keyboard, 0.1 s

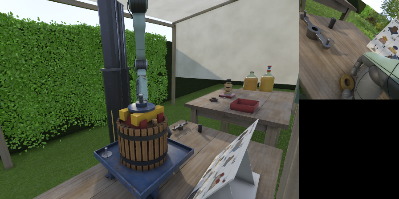R 61 512 880, 0 100 0, 88 0 -47, 30, tips 22 23 129, 22 90 131, 8 53 90, -13 48 80. Base. Camera 519, -1 26 97, 100 3 0

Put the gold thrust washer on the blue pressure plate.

> d1 f3 w1
